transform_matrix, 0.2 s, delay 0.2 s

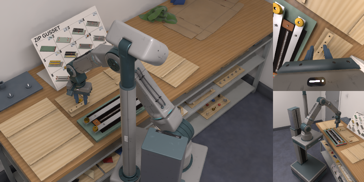R 216 509 70, 1 1 -100, -11 99 1, 32. Base. Camera -816 -141 1379, 65 23 -72, 34 -94 0
matrix: -0.994 -0.112 0.007 0.216 -0.112 0.994 0.006 0.509 -0.007 0.005 -1.000 0.070; gripper: 0.032
base: 0.000 0.000 0.000

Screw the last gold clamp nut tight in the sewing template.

matrix: -0.619 -0.785 0.003 0.253 -0.785 0.619 0.006 0.538 -0.007 0.002 -1.000 0.069
base: 0.000 0.000 0.001
